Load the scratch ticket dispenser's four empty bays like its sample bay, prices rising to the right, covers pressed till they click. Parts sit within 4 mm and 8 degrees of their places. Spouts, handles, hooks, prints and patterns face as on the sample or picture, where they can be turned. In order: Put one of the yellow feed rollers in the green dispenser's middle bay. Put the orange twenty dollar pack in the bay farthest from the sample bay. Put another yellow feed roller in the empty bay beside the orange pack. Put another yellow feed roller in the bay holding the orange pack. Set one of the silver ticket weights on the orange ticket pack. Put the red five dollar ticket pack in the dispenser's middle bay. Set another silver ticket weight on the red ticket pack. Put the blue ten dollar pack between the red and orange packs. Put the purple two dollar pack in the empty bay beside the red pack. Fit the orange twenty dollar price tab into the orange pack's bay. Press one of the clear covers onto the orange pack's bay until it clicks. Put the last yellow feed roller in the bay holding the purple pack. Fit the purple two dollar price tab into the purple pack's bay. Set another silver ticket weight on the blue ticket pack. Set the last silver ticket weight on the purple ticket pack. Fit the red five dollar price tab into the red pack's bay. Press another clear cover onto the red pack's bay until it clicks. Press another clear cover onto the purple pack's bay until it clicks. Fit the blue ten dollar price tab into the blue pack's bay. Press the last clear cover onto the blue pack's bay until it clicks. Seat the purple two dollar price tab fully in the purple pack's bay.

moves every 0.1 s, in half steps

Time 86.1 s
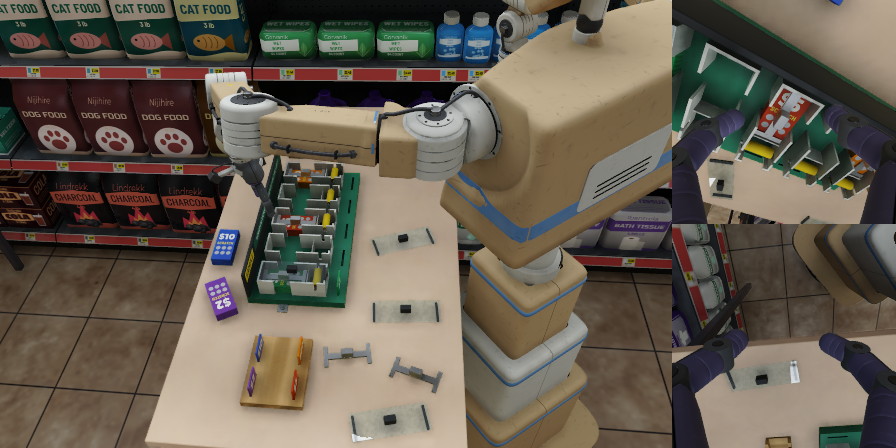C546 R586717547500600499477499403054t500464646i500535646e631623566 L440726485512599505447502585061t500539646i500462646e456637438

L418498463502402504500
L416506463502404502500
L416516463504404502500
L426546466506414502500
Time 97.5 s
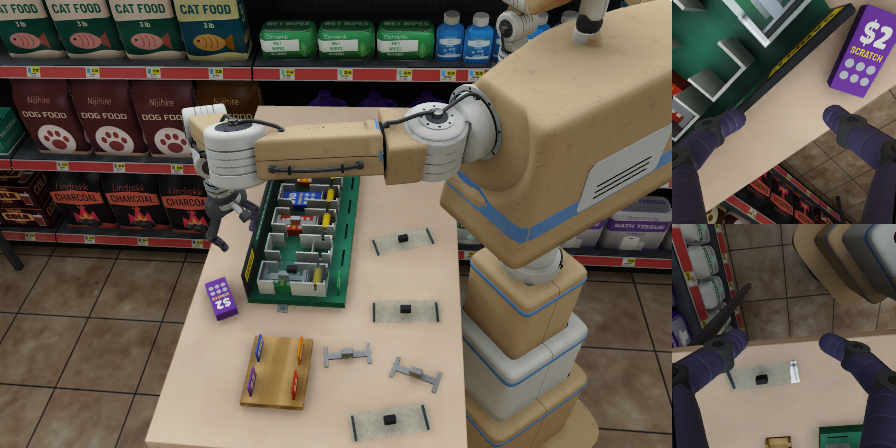C546 R586717547500600499477499403054t500464646i500535646e631623566 L429728459505600505424507435059t500538646i500463646e454635418

L435526383504548492500
L444546397504540494500
L460552424502530496500
L475544453500520498500
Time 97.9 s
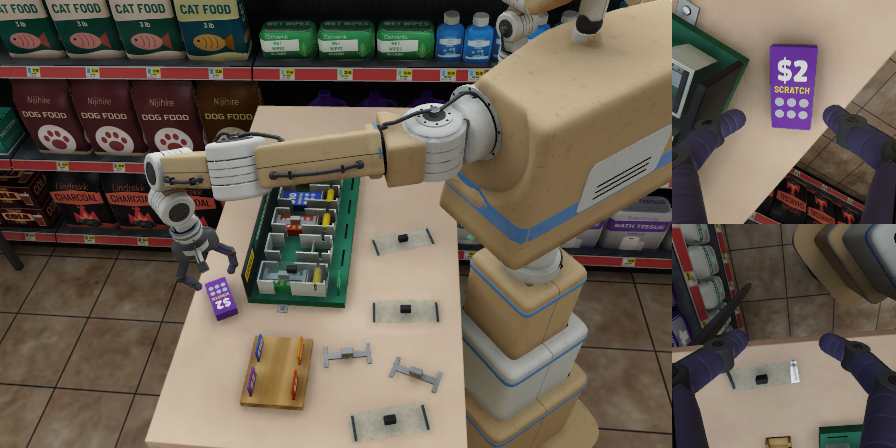C546 R586717547500600499477500403054t500464646i500535646e631623566 L418738441512599505411513457059t500538646i500463646e454640416

L489526477500510500500
hold
L504498498
L504496500500500502500
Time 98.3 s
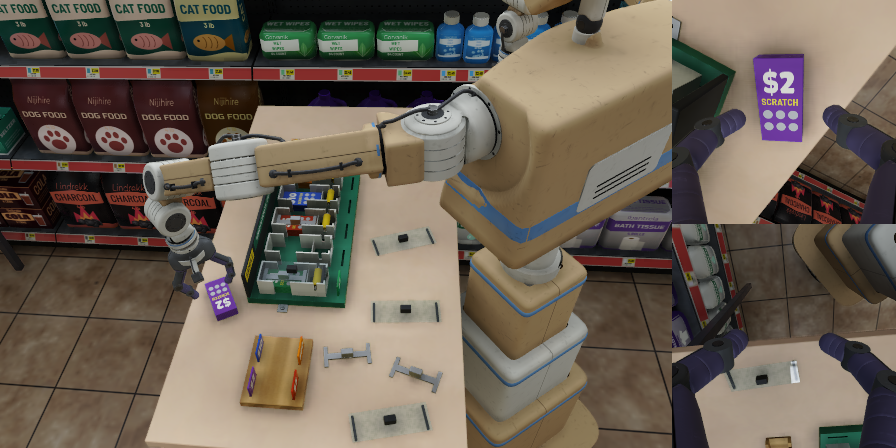C546 R586717548500600499477499403054t500464646i500535646e631623566 L417741439512599505410513459059t500538646i500463646e454642418

L504496500
hold
L504506508500500502500
L505518520498500504500
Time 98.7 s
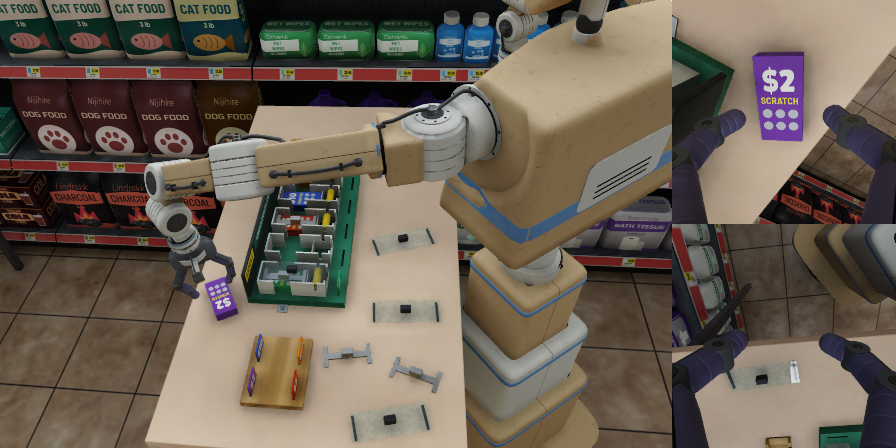C546 R586717547500600499477500403054t500464646i500535646e631623566 L417742440511599505409512459059t500538646i500463646e454643418

L507526522496500506500
L509528518496500506500
L511526509498500506500
L510524503
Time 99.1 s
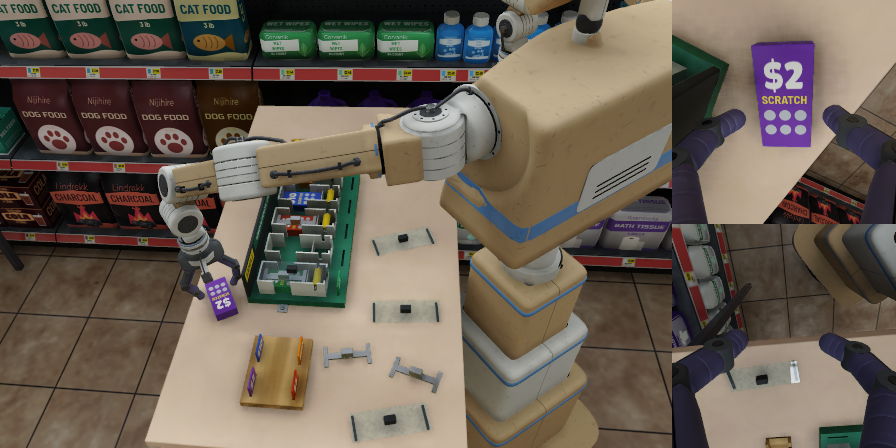C546 R586717548500600499477499403054t500464646i500535646e631623566 L417748443507600503409508459059t500538646i500463646e455646421

L508522498
L506524498500500502500
L504522500
L504520500
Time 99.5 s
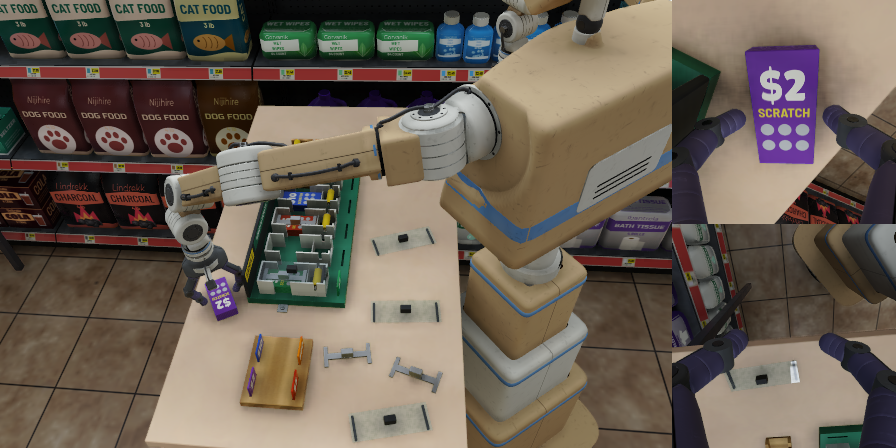C546 R586717547500600499477499403054t500464646i500535646e631623566 L418754443506600503409507459059t500538646i500463646e455649422

L504512500
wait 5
L504496500
hold
hold
Lt500497500i500503500
Lt500495500i500505500
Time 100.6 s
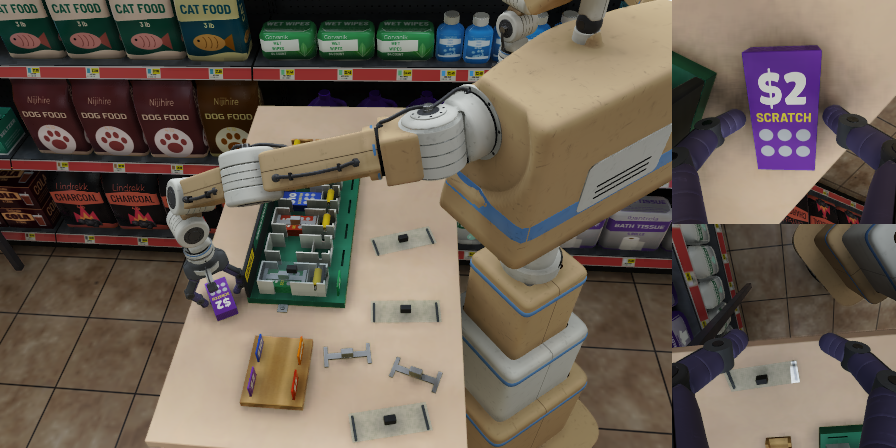C546 R586717547500600499477499403054t500464646i500535646e631623566 L418755443506600503409507459058t500537646i500463646e456651423

hold
Lt500495500i500505500
Lt500495500i500505500
Lt500495500i500505500
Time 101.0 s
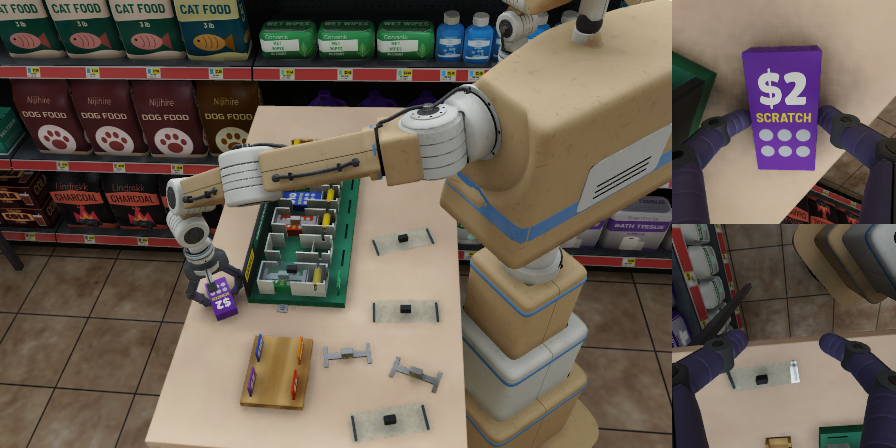C546 R586717547500600499477499403054t500464646i500535646e631623566 L418755443506600503409507459047t500532646i500468647e456651423

Lt500501500i500505500
Lt500496499i500508498
Lt500489497i500517495
Lt500481495i500524492
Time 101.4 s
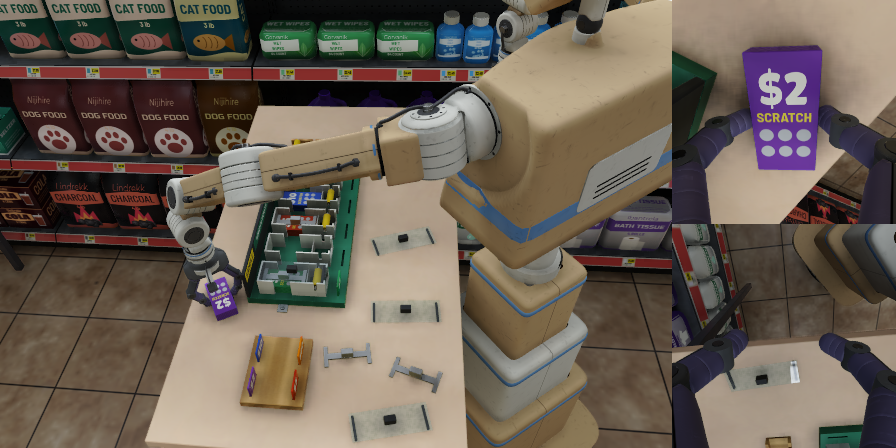C546 R586717547500600499477499403054t500464646i500535646e631623566 L418755443506600503409507459044t500531646i500471646e456651423

L504494500
L506476500t500482495i500523493
L504452500i500524493
L504420498500512500500
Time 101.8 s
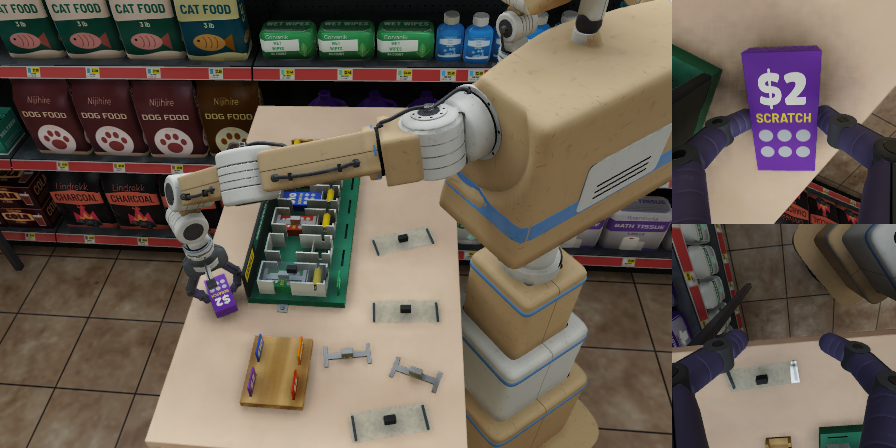C546 R586717548500600499477499403054t500464646i500535646e631623566 L418751443506600503409506459042t500530646i500471646e455648421

L506390500500528502500
L516382507500554502500
L529394516500576502500
L548422529500592502500
